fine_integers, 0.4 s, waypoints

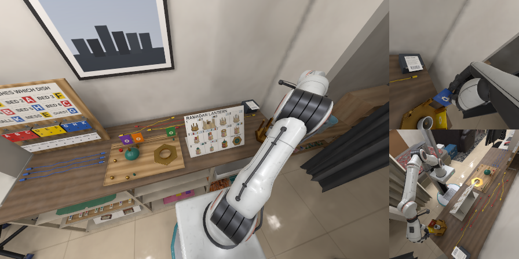R 535 -643 1047, 3 -3 -100, 57 -82 4, 0, tips 22 56 176, 35 74 178, 8 74 178, -15 61 79, -31 59 72. Base. Head -15 48. Camera 17 133 1597, 65 -17 -74, -26 -97 0
53513,-64339,104673,29606,9345,230,0,2178,5601,17608,3456,7444,17805,849,7448,17770,-1467,6136,7945,-3110,5932,7222,0,0,0,-2603,8366

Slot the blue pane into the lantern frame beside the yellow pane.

53391,-64420,97821,29376,9283,-30,0,2460,7872,16777,3067,6296,17302,812,6302,17174,-1503,6186,7903,-3037,5924,7223,0,-1,1,-2613,8367
